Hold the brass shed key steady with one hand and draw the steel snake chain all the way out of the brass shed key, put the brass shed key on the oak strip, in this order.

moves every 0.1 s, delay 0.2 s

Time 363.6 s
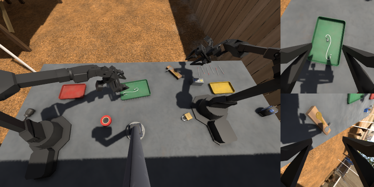C562 R580629379428566520433426502066 L480636339552583521538499407065

hold
hold
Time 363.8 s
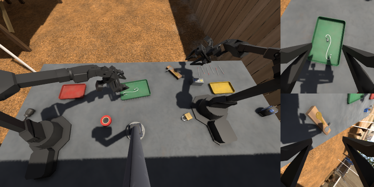C562 R580629379428566520433426502066 L480636339552583521538499407065

hold
hold
hold
hold
hold
hold
hold
L500482501
done
